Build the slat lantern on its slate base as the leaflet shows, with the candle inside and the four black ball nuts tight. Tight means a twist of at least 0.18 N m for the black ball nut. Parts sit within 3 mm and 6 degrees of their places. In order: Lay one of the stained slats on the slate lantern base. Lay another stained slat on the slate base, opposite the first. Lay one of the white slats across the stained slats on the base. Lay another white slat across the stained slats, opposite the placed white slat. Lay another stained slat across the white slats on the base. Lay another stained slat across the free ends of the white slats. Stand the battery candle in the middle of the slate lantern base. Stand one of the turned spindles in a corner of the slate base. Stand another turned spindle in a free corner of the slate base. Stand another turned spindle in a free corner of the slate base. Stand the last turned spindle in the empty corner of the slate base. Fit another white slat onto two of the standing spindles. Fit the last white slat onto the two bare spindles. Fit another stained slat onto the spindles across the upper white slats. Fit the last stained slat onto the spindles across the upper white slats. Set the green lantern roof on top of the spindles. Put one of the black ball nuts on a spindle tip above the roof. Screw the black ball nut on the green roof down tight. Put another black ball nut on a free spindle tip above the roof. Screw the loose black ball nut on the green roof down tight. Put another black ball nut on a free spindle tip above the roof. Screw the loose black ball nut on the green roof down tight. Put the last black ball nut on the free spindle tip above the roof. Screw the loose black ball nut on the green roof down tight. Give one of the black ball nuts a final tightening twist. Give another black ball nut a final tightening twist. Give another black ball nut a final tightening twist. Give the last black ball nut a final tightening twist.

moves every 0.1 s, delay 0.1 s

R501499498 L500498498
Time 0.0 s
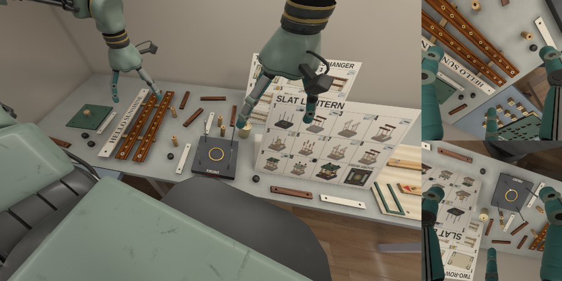C554 R533557312500600500409500541142t500418647i571541647m429541647e595515283 L438583363500600500591500459142t500582647i571459647m429459647e398501309 E524554

hold
L496498497500499500500
L490499494500498501500
L482500490499497501500e486509493
L476502486499496502500e479515489
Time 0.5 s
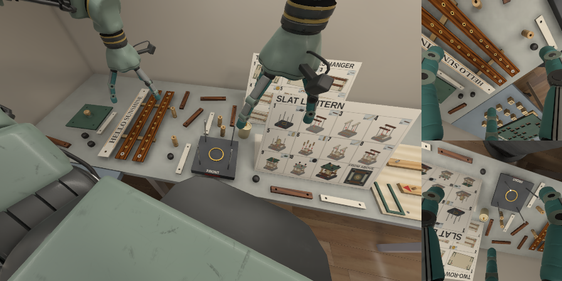C554 R533557312500600500409500541142t500418647i571541647m429541647e595515283 L436583362500600500592500460142t500582647i571459647m429459647e397502308 E524554

L471504482499495502500e474521486
L468507479498494502500e472525484
L468510476497493502500e470530483
L471515474497493501500e470537484
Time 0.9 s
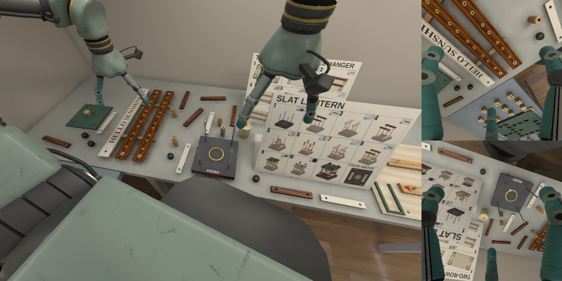C554 R533556312500600500409500541142t500418647i571541647m429541647e595515283 L424586356498600497594501467142t500582647i571459647m429459647e385511301 E524554

L477519474497494501500e472543486
L484523475497495501500e475549489
L493525477497496501500e480554494
L502526480497497500500e486558500
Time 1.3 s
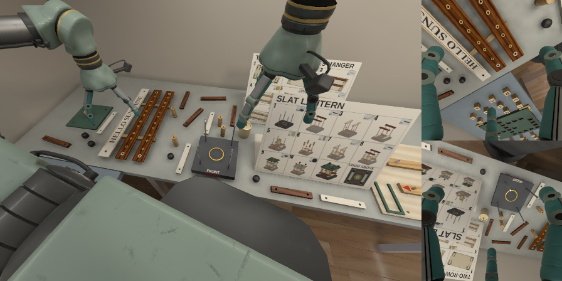C554 R533557312500600500409500541142t500418647i571541647m429541647e595515283 L418594347498600494596500473142t500582647i571459647m429459647e375527296 E524554

L511526483e492560505
L519524487e499559511
L526520491500501500500e505557516
L531516494502502499500e511552519
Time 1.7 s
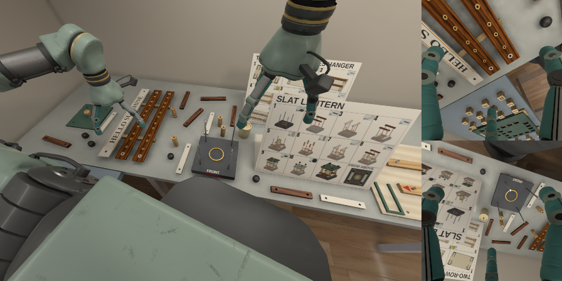C554 R533557312500600500409500541142t500418647i571541647m429541647e595515283 L423603343498600492597499474142t500582647i571459647m429459647e374547299 E524554

L535511497503502499500e516547522
L536506499504502499500
L535502501504502499500
L532499502504503499500
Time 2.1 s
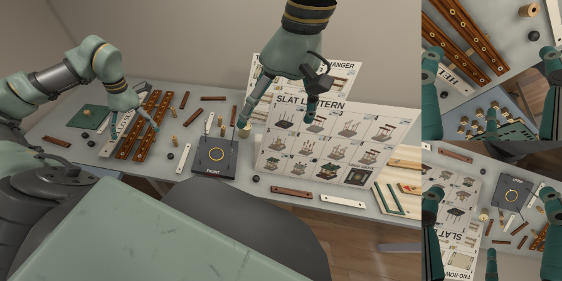C554 R533557312500600500409500541142t500418647i571541647m429541647e595515283 L435606343500600496596499472142t500582647i571459647m429459647e379561306 E524554

L527498501503503500500
L521497501503502500500
L514497500
hold
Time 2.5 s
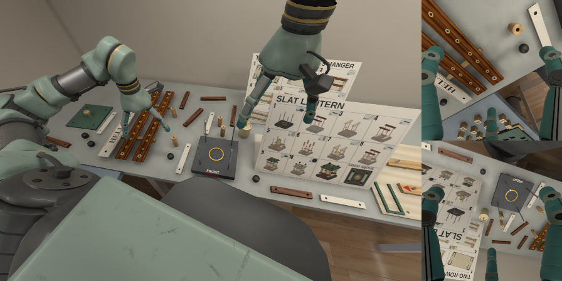C554 R533557312500600500409500541142t500418647i571541647m429541647e595515283 L443606344500600499595500469142t500582647i571459647m429459647e384566311 E524554

hold
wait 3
L501498498
L501497497
hold
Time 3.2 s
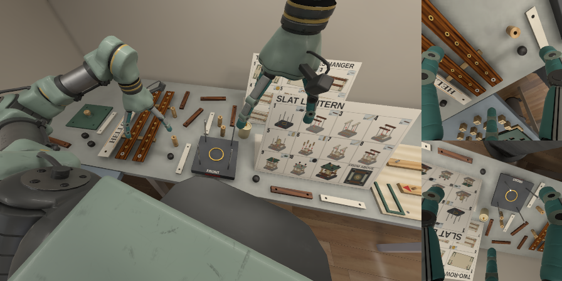C554 R533557312500600500409500541142t500418647i571541647m429541647e595515283 L444606344500600500595500469142t500582647i571459647m429459647e385566312 E524554

hold
hold
L509501509501502500500t500498500i498501500m502501500
L518505522501504500500t500490500i491505500m509505500e519504520
L529512536501507500500t500488500i490506500m510506500e529503530
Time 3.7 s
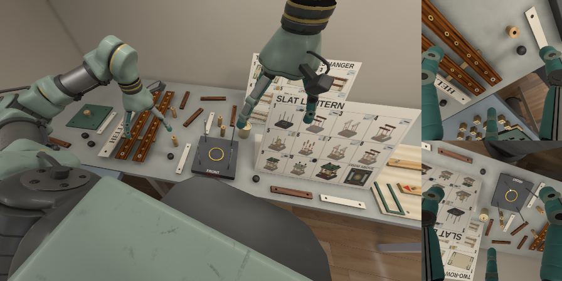C554 R533557312500600500409500541142t500418647i571541647m429541647e595515283 L445606346500600500595500468142t500581647i570460647m430460647e388567315 E524554

L535519546500509500500t500489500i490506500m510506500e538504535
L539524550500510500500t500492500i491505500m509505500e543505536
L540527552501510500500t500494500i490506500m510506500
L540528551501509500500t500495500i490506500m510506500
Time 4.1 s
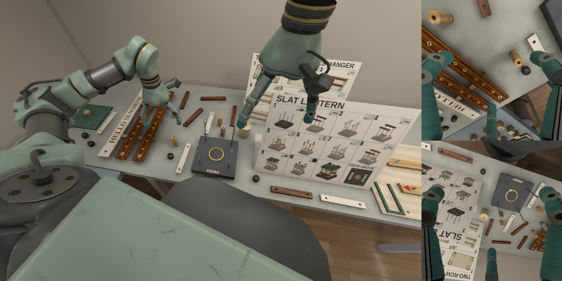C554 R533557312500600500409500542142t500418647i571541647m429541647e595515283 L457613361500600499591500459117t500567647i557467647m443467647e401568326 E524554

L539529550501509500500t500495500i490506500m510506500e551508529
L538527548501509500500t500494500i490506500m510506500e553508526
L535525544501509499500t500492500i490506500m510506500e550505522
L528520535501507499500t500491500i490506500m510506500e542502517
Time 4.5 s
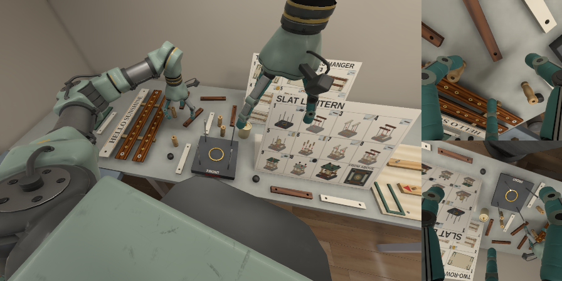C554 R533557312500600500409500541142t500418647i571541647m429541647e595515282 L471623379500600499586500449094t500560647i545474647m455474647e419571336 E524554

L520514525502505500500t500491500i491505500m509505500
L511507513t500491500i496502500m504502500
Lt500492500i497502500m503502500
Lt500494500m501500500
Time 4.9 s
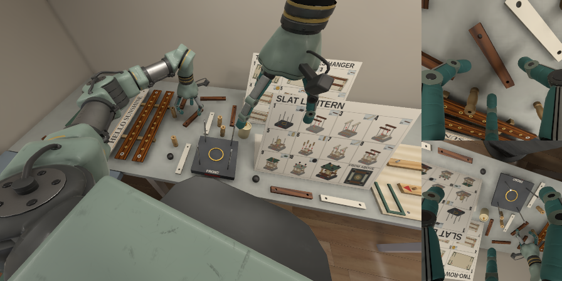C554 R533556311500600500409500541142t500418647i571541647m429541647e594514282 L477628388499600500583500444073t500549647i537479647m463479647e426570338 E524554

L500499498500500499500t500493499i488507497m512507497
Lt500497500i499500500m501500500
Lt500493499i493504499m507504499
L501500499t500496500i498501501m501501501
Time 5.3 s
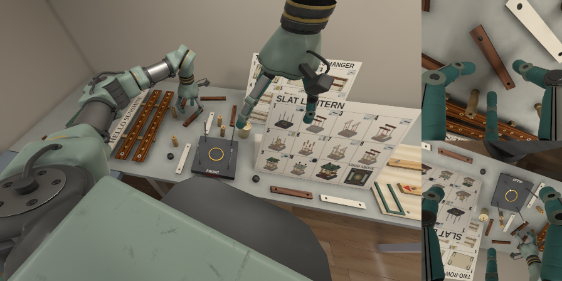C554 R533556312500600500409500541142t500418647i571541647m429541647e595514282 L477628388500600500583500444060t500542647i531482646m469482646e426571338 E524554

L501507499t500495500m503502500
L502516498t500496500
L501522498t500495500
L501522498t500499500i498501500m502501500
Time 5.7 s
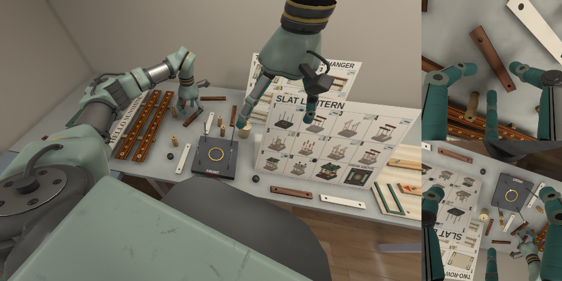C554 R533556312500600500409500541142t500418647i571541647m429541647e595514282 L477632388500600500583500444053t500537646i528484647m471483646e427573338 E524554

L500517498t500494498i491505497m509505497
L501512498t500498500i498501500m502501500
L500506498i502499501m498499501
hold
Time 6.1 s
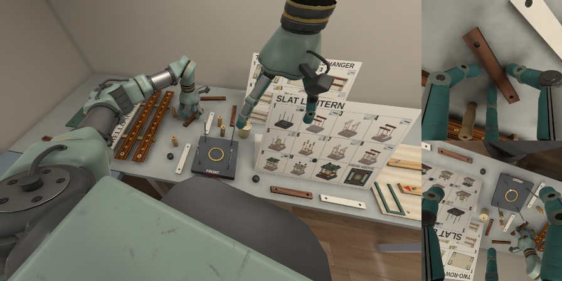C554 R533556312500600500409500541142t500418647i571541647m429541647e595514282 L477638388500600500583500444043t500532646i524486645m476486645e428576337 E524554

L500499499
Li503498500
R500499499
Lt500496500i496502500m503502500
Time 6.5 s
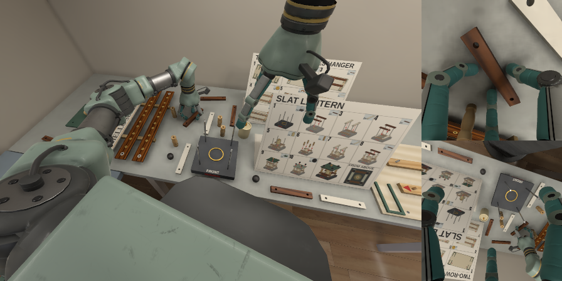C554 R533556312500600500409500541142t500418647i571541647m429541647e595514283 L477639388500600500583500444049t500533646i528484647m472484647e427576337 E524554

L500499499500500501500i496502500m504502500
Lt500496500
Lt500496500i495503500m505502500
Lt500496500m504502500
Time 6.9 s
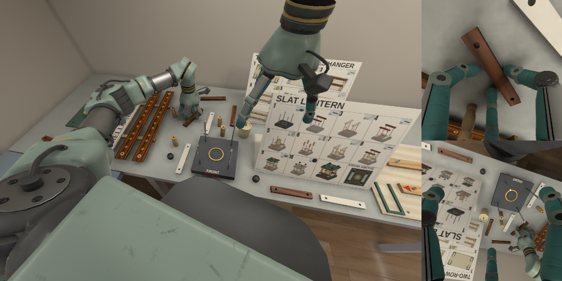C554 R533556312500600500409500541142t500418647i571541647m429541647e594514283 L477639388500600500583500444040t500528646i525486647m476486647e428576337 E524554

Lt500496500i496503500m504502500
Lt500496500i495503500m504503500
Lt500496500m504503500
Lt500501500i495503500m504503500
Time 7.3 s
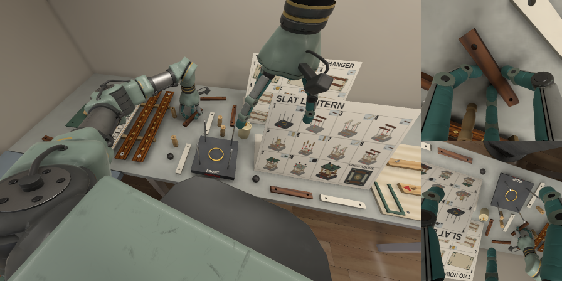C554 R533556312500600500409500541142t500418647i571541647m429541647e594514283 L477639388500600500583500444031t500524647i520488647m480488647e428576338 E524554

Lt500501500i495503500m500500499
Li495503500m499500500
Li495503500
R502499497t500504500i497498500m503498500 L501497498t500499500i498501499m501500500
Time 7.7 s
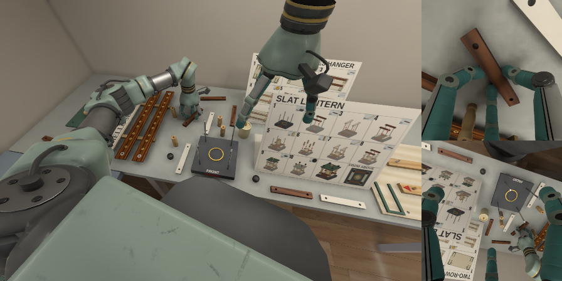C554 R533556312500600500409500541142t500418647i571541647m429541647e594514283 L477639388500600500583500444029t500526647i516490647m480489647e428576338 E524554

R511501489500497500500t500512500i490494500m510494500 L501484498t500495498i495503497m505503498
R522505479500494500500i490494500m510494500 L501468498499498500500t500493497i494504496m508504496
R536513467500491500500t500510500i491495500m509495500 L502446496499494500500i496504497m506504497
R546521459500489500500t500507499i491495499m509495499 L505433492500489500500t500493498i497505498
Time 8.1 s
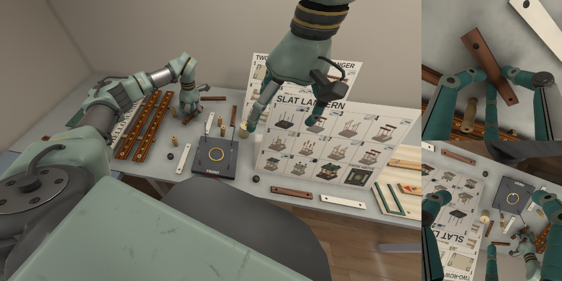C554 R539558306500600500407500536123t500430647i560535647m440535647e602516278 L478630387500600499584500446022t500525646i512491645m486490644e427571338 E524554

R551527455500488500500t500506500i491495500m509495500 L508427486500482500500i499505499m500503500e498468506
R551529455500487500500t500505500i491495500m509495500 L512428480500476500500t500494498e500465506
R548528457500488500500t500506500i490494500m510494500 L516433472500468500500i499506499m499504500e501465505
R543526461500489500500t500507500i490494500m510494500 L520440465500462500500e503464505
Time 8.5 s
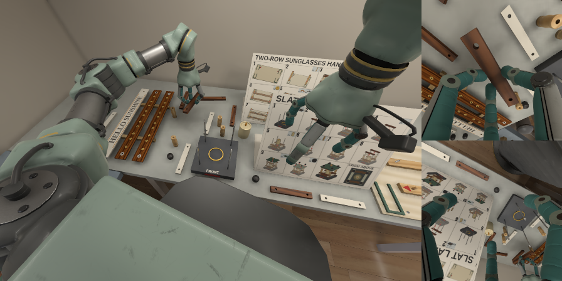C554 R556569292500600501402500522102t500438647i550529647m450529647e620525266 L481606382500600500595500470022t500525646i512491645m486490645e425559341 E524554

R535521468500491500500t500508500i490494500m510494500 L523453458499457500500e505472504
R525515476499493500500t500508500i490494500m510494500 L524464456499455500500i500506499e509481504
R514508486t500508500i490494500m510494500 L525475454499454500500e511488504
Rt500508500i490494500m510494500 L526482454499454500500e515491505
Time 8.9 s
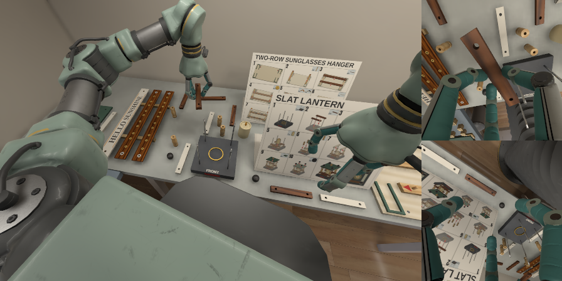C554 R566575283499600500401499513077t500447647i538522647m462522647e629530255 L489592368500600500598500522022t500525647i512492645m485491645e426551342 E524554

Rt500508500i490494500m510494500 L526488453499454500500e516492505
Rt500512500i495497500m505497500 L526491453499454501500e519496505
R500498499t500512500i495498500m504498500 L526493453500454500500i500505499m498504500e522499506
Rt500512500i498499500m502499500 L526495454500454500500e525502506
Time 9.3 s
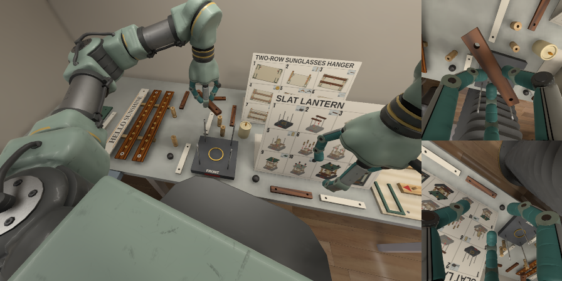C554 R567575282500600500401500513058t500458647i530517647m470517647e629530254 L497589354500600500576500565022t500525647i512492646m486491645e430549343 E524554

Rt500503499i493496498m507496498 L524499457500456500500e525506505
Rt500511496i483490493m518490493 L522501461499459500500e524504505
Rt500504499i496498499m504498499 L516507470499468500500
Rt500510498i492496497m508496497 L510511479499477500500
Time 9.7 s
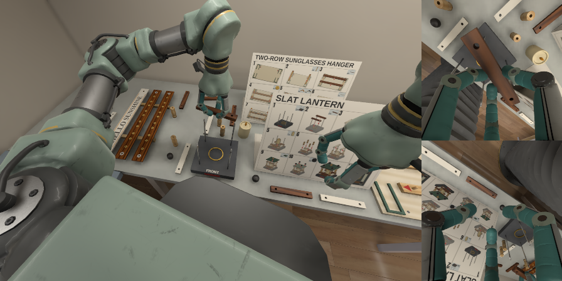C554 R567574282500600500401500513031t500470644i518510643m482510643e629529254 L506588338500600500530500595023t500525647i512492646m485491645e439549345 E524554

Rt500497503i510506504m490506504 L505508489500487500500
Rt500497502
Rm491505503 L500500499500498500500
hold
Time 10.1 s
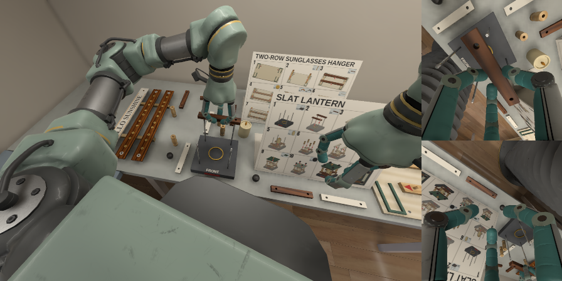C554 R567574282500600500401500513044t500469647i525515646m475515646e629529254 L507590336500600500519500598023t500525647i512492646m485491645e441552345 E524554

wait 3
R499498498 L499499499
hold
hold
L499499499
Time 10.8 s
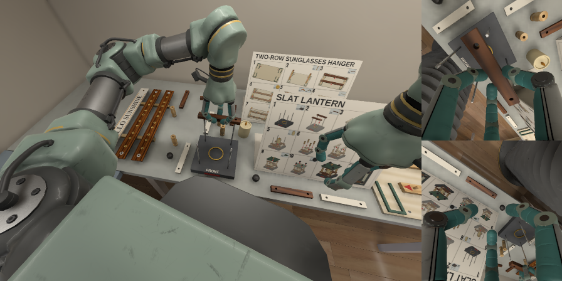C554 R567574282500600500401500513048t500468647i528516647m472516647e629529254 L507590336500600499519501598023t500525647i512492646m485491645e441552345 E524554

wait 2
L501502505
L502506510501500499500
L502509510
L500509506
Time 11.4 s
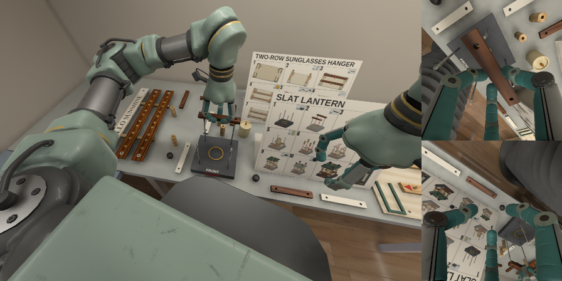C554 R567574282500600500401500513048t500468647i528516647m472516647e629529254 L508592338500600500519500598023t500525647i512492646m485491645e441553345 E524554

L500507502
L500505500
L500504500
L499506499
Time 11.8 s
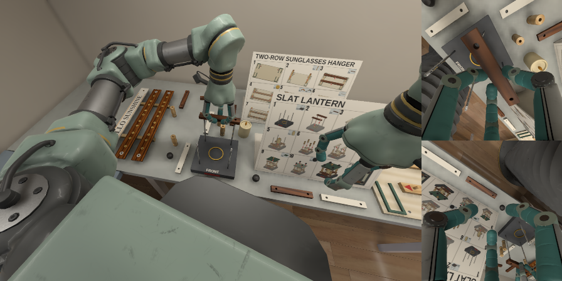C554 R567574282500600500401500513048t500468647i528516647m472516647e629529254 L508595339501600500519500598023t500525647i512492646m485491645e440554345 E524554

L499512499
L499521499
L500533499
L500541499
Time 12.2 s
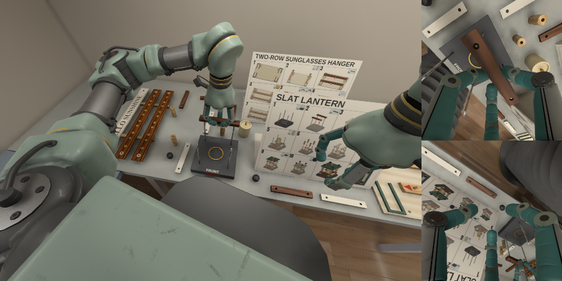C554 R567574282500600500401500513048t500468647i528516647m472516647e629529254 L508600339501600500519500598023t500525647i512492646m485492645e440559344 E524554

L500547499
L499548499i496503498m504502498
L499548499
L499545499
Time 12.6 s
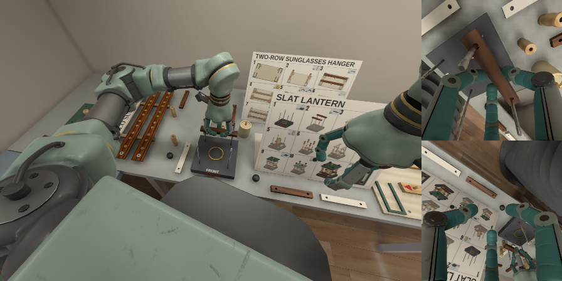C554 R567574282500600500401500513048t500468647i528516647m472516647e629529254 L508617339500600500519500598022t500525647i512491645m485491645e438570342 E524554

L500536498
L500526499
L500514498
hold
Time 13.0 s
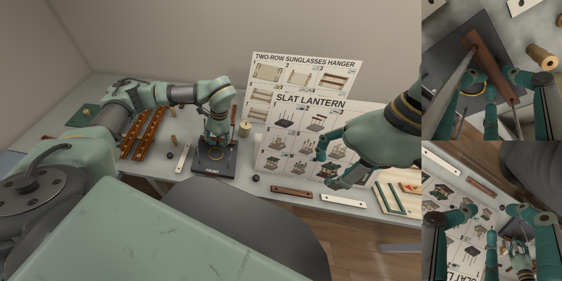C554 R567574282500600500401500513048t500468647i528516647m472516647e629529254 L508629339501600500519500598021t500525646i511491645m487491644e438576340 E524554

L500500499
hold
Li498505498m501503499
L500498499500499500500t500495499i499504499m501502500
Lt500498500i500501500m500501500
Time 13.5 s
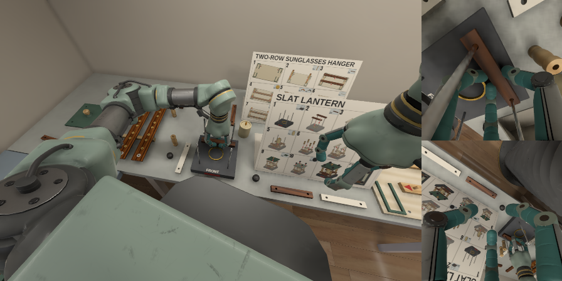C554 R567574282500600500401500513048t500468647i528516647m472516647e629529254 L508630339501600500519500598021t500525646i511491645m487491644e438577340 E524554

L499495499t500501500i501499500m499500500
L499484499t500502500i502499500m498499500
L499470499t500503499i503498500m497498500e504485505
L500456499t500504499i504498500m496498500e505477507
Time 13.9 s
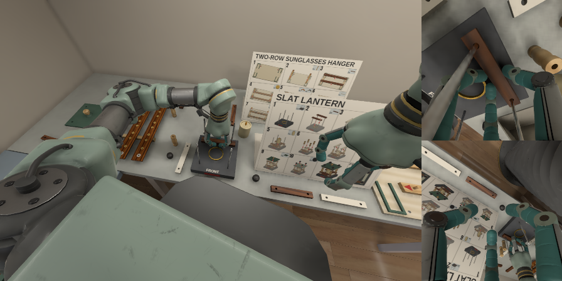C554 R567574282500600500401500513048t500468647i528516647m472516647e629529254 L508628339501600500518500598024t500527647i512490645m486490645e438574341 E524554

L500449499t500509500i514493501m489494501e506471508
L500445499t500505500i514494501m488495501e508467508
L500445499i512495501
L500445499i507498500m494498501
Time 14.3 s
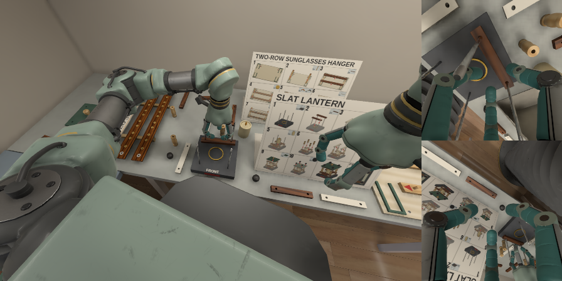C554 R567574282500600500401500513048t500468647i528516647m472516647e629529254 L508610339501600500518500598045t500534646i524484646m476485646e439564344 E524554

L499445501500499501500
L498444510500491501500
L496448521500481501500i501500500
Re500501500 L494473538499470500500e496477500
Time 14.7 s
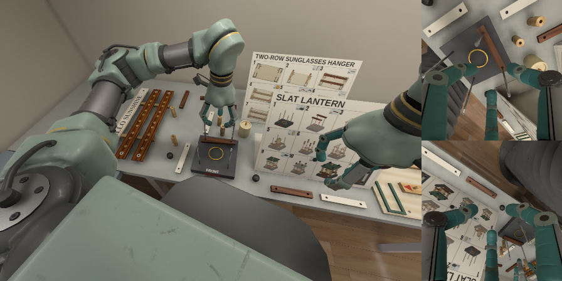C554 R567574282500600500401500513048t500468647i528516647m472516647e629529254 L508591341500600500513500599050t500534646i529483646m472484646e440550345 E524554

L493503551500462500500
L496531558500457500500
L503544558500455500500
L514550554501455500500e524531501
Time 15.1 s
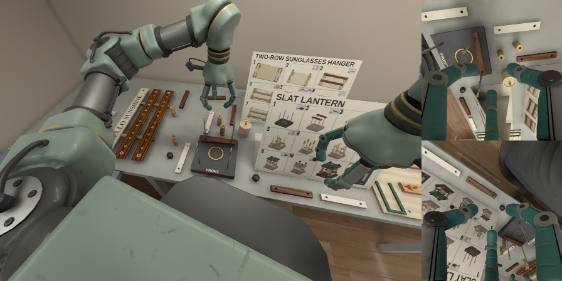C554 R567573282500600500401500513048t500468647i528516647m472516647e629529254 L507592359500600499468501595051t500534646i529483646m472484646e441552345 E524554

L523551550501455500500e536528501
L532550545501455500500e547523500
L538550542501456500500e558520498
L541547538502458500500e566518495
